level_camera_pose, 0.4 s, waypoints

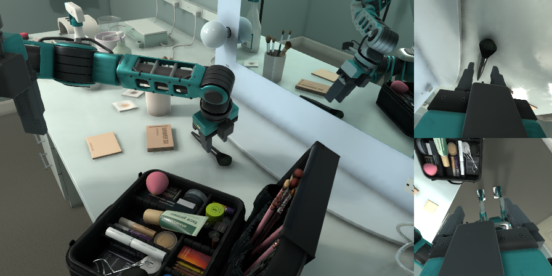R -226 241 317, 0 100 0, -20 0 -98, 94. L 34 482 684, 2 92 39, -78 26 -57, 40. Camera 537, 2 57 82, 100 -3 0
R443560329500600500480500402094 L509620421502592539422526443040

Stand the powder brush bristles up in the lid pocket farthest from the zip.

R444560329 L509629425504592539420526446028
